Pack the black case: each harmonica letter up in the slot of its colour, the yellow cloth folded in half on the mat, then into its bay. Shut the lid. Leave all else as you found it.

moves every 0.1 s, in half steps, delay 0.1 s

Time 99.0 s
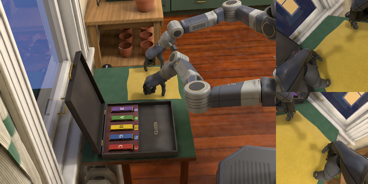C541 R504765601500600500401500488045t515506625i515587625m506543574r490541566l479539560e603705629 L502765552500600500599500483044t515494625i515413625m506456575r490460567l479461560e540699470

R502502498t500501500 L500500498
Ri500501500
hold
hold
R502504498t500502499
L500500498
Rt500502500
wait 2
Rt500506500i500495500 L502500498t500495500i500506500
R502502498t500505500i500494500
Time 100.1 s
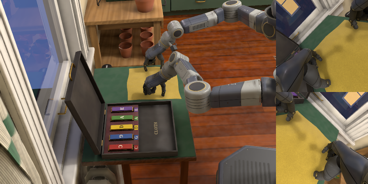C541 R504765601500600500401500488043t515507624i515587625m506543574r490541566l479539560e603705629 L502765552500600500599500483044t515494625i515413625m506456575r490460567l479461560e540700470

Lt500495500i500506500
Rt500505500i500494500 L500502498t500496500i500506500
R502504498t500505500 Lt500496500i500506500
Ri500495500
Ri500495500 L502500498t500496500i500505500
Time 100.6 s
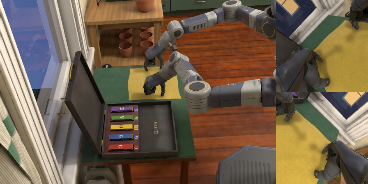C541 R503765600500600500401500488039t515510624i515583625m506543574r490541566l479539560e603705629 L502765552500600500599500483038t515490624i515419625m506456575r490460567l479461560e540700470

Ri500495500 Lt500496500i500505500
Rt500505500 Lt500496500i500505500
Ri500495500 L502502498t500496500i500505500
R502502498 Lt500496500
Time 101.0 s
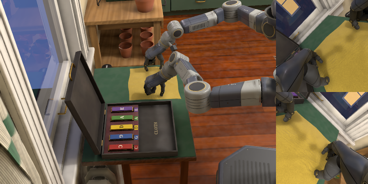C541 R503765600500600500401500488037t514511624i514581625m506543574r490541566l479539560e603705629 L502765552500600500599500483031t515486624i515423625m506456575r490460567l479461560e540700470

Rt501500500i501495500 Lt500496500i500505500
R502504498i501495500 L500500498t500495500i500505500
hold
Ri500495500 Lt500495500i500506500
Lt500495500i500506500
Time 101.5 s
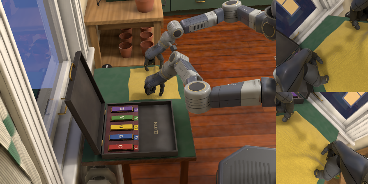C541 R503765600500600500401500488035t515511624i515579625m506543574r490541566l479539560e603705629 L502765552500600500599500483026t515482625i515426626m506456575r490460567l479461560e540700470

Ri500495500 Lt500495500i500506500
Lt500495500i500507500
Rt500501500i500499500 Lt500495500i500508500
Rt501507500i501493499l500500499 Lt500495500i500509499
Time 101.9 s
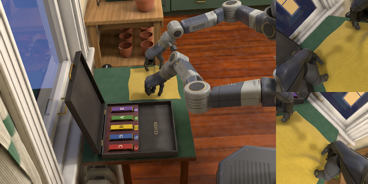C541 R503765600499600500401499488035t515511624i514579626m506543574r490541566l479539560e603705629 L502765552500600500599500483019t515477625i514429626m506456575r490460567l479461560e540699470

Rt501513499i502488498m500500497r500500497l501500497 Lt500495500i501510499
Rt501516499i502484498 Lt500495500i501510499
Rt501517498i501487498m500500497r500500497 L502500498t500495500
Rt501516498i500491499m500500497r500500497l501501497 Lt500495500i501507500
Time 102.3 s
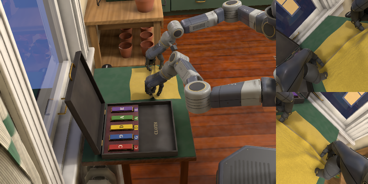C541 R504765601500600500401500488022t515517624i516566624m506543571r490540563l479539557e603705629 L502765552500600500599500483008t515471625i515438626m506456575r490460567l479461560e540700470

R498502498t501514498i500493499m500500497 Lt500495500i501506500
Rt501511498i501494499m500500497r500500497 L500502498t500494500i501506500
Rt501509499i501493499m500500497r500500497l500500498 Lt500494499i501507499
R502500498t500507499i500494499m500500497l500500498 L504500498t500494500i501507499
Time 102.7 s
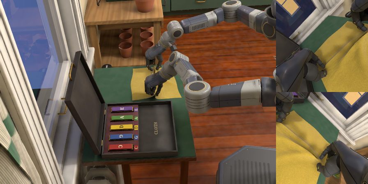C541 R503765600500600500401500488004t516532622i517558623m506543567r490540560l480540554e603705629 L502765552500600500599500483000t515465625i516444626m506456575r490460567l479461560e540700470

R502500498t500506499i500494499m500500497r500501497l500500498 Lt500494500i501507499
R502502498t500507498i500494498m500501498l500501498 Li501507499
Rt500508498i501493498m500501498 L500500498t500492499
Rr499501499 Lt500494499i500504499r500500499
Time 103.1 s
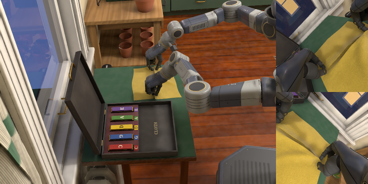C541 R504765600500600500401500488001t516534622i516556623m506544564r491541557l479540552e603705629 L503765552500600500599500483000t515462626i517447626m506456575r490460567l479461560e540700470

R500502498i501493498m500501499l500501500 Lt501488496i502510497m500500498r500500498l500500499
R500502498t500506499i501494499r499501499 Lt502483493i503515494m500500497r500500497l500500497
Rr500502499 Lt502481493i503518493r500500497
R500504498t500507498i501494498 Lm500500497r500500497l501500497
Rt500509498i501493498 Lm500500497r500500497
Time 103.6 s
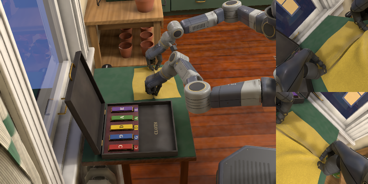C541 R504765600500600500401500488000t516536622i517552623m506545563r490543556l478541551e603706629 L502765552500600500599500483000t516461625i519447626m506456572r490460563l479461557e540700470

R502504498 Lm500500497r500500497l501499498
L500502498m500500497r500500497l500500498
Rt500510497i501492497 Lm500500497l500500498
R502504498i501491497 Lm500500497r500499497l500500498
Lm500500497l500499498
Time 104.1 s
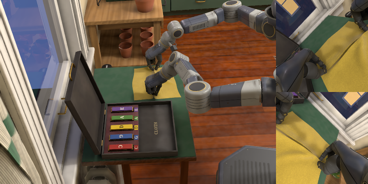C541 R504765600500600500401500488000t516537623i517552624m506545563r490543556l478541551e603706629 L502765552500600500599500483000t516461625i520447626m506456568r490460560l479461554e540700470

Lm500500497
Rt501511497i502491496 Lr499499498l500499499
R502504498 Lm500499498l500499499
R502496498 L502492498r500499499
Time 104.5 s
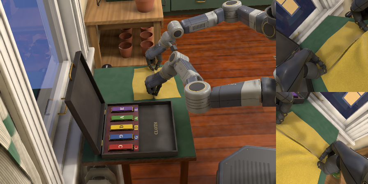C541 R504765600500600500401500488000t516537623i517552624m506545563r490543556l478541551e603706629 L502765552500600500599500483000t516461625i520447626m507456564r490459557l479459552e540700470

R502480498 L502476498r500498499l500499499
R500462498i501490496 L500462498
R502452498 L500454498
R502454498 L502456498
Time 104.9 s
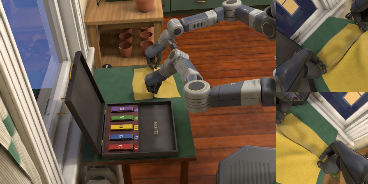C541 R503761601500600500401500488000t516538623i517553624m506545563r490543556l478541551e603704630 L502761552500600500599500483000t516461625i520447626m506455563r490457556l478458551e540698469

R502460498 L502462496e498478500
R500472498 L500474498
L500488498
hold
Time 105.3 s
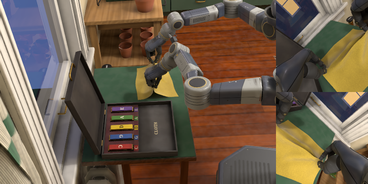C541 R504753601500600500401500488000t516538623i517553624m506545563r490543556l478541551e604700630 L502753552500600500599500483000t516461625i520447626m506455563r490457556l478458551e540694469

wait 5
L502500498
hold
hold
hold
R517472496e509480507 L516472498
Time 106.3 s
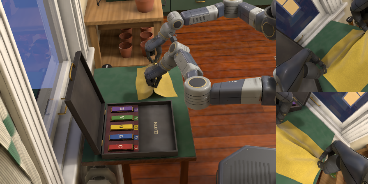C541 R503753601500600500401500488000t516538623i517553624m506545563r490543556l478541551e603700630 L502753552500600500599500483000t516461625i520447626m506455563r490457556l478458551e540694469

R535444496 L534444498
R555428496 L555428498
R565430495e525484511 L565430497e500464498
R555450498e541472515 L553452498e502472502
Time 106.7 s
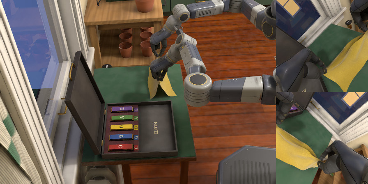C541 R512742600500600500401500488000t516538623i517553624m506545563r490543556l478541551e609695633 L511741552500600500599500483000t516461625i520447626m506455563r490457556l478458551e539689468

R532482498 L530482497
R490520499 L492520499
R454548499 L456548499
R440556499 L440558499
